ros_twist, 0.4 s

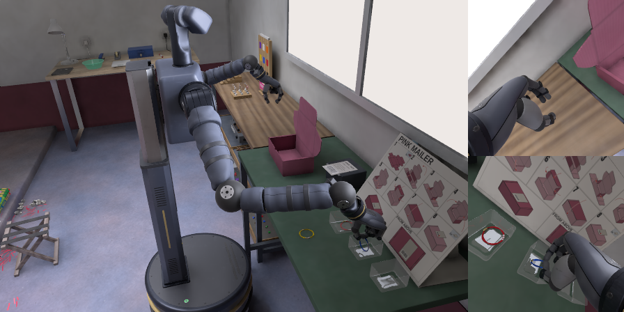R 486 -615 834, 0 0 -100, 100 -1 0, 0, tips 18 38 107, 19 52 108, 7 45 65, -10 42 57, -22 41 52. L 495 290 972, 0 0 -100, -99 16 0, 29, tips 15 -24 124, 23 -69 125, 7 -69 125, -10 -40 66, -22 -39 59. Base. Camera -56 -1360 1601, 18 86 -47, 97 -23 -6

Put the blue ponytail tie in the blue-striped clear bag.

right_twist: {linear: {x: 0.000, y: -0.001, z: -0.040}, angular: {x: 0.00, y: 0.00, z: 0.00}}
right_gripper: {position: 0.001}
right_thumb: {thumb_x: 0.000, thumb_y: 0.000, thumb_z: 0.000}
right_index: {index_x: 0.000, index_y: 0.000, index_z: 0.000}
right_middle: {middle_x: 0.000, middle_y: 0.000, middle_z: 0.000}
right_ring: {ring_x: 0.000, ring_y: 0.000, ring_z: 0.000}
right_little: {little_x: 0.000, little_y: 0.000, little_z: 0.000}
left_twist: {linear: {x: 0.000, y: 0.000, z: 0.000}, angular: {x: 0.00, y: 0.00, z: 0.00}}
left_gripper: {position: 0.029}
left_thumb: {thumb_x: 0.000, thumb_y: 0.000, thumb_z: 0.000}
left_index: {index_x: 0.000, index_y: 0.000, index_z: 0.000}
left_middle: {middle_x: 0.000, middle_y: 0.000, middle_z: 0.000}
left_ring: {ring_x: 0.000, ring_y: 0.000, ring_z: 0.000}
left_little: {little_x: 0.000, little_y: 0.000, little_z: 0.000}
cmd_vel: {linear: {x: 0.000, y: 0.000}, angular: {z: 0.000}}
